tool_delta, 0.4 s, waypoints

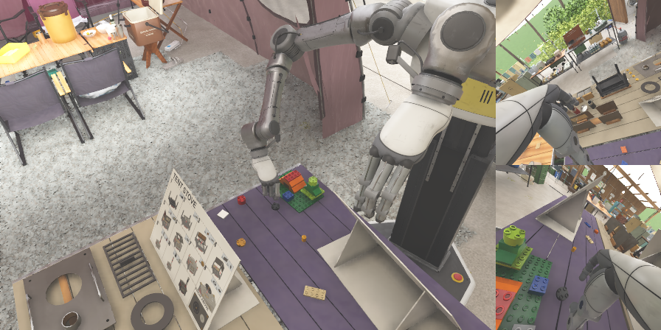R 15 988 930, 1 100 -2, 31 -3 -95, 28, tips 14 19 123, 17 80 123, 7 47 80, -11 43 71. L 186 433 415, 0 100 0, 68 0 73, 104, tips 9 10 133, 25 -112 135, 7 -113 135, -11 -113 131. Base. Camera 1057, -5 67 74, 100 7 0

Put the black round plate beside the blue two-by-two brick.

R508510544501500501498t500501499i500499500m500500501r500500501 L500500500 B500500500
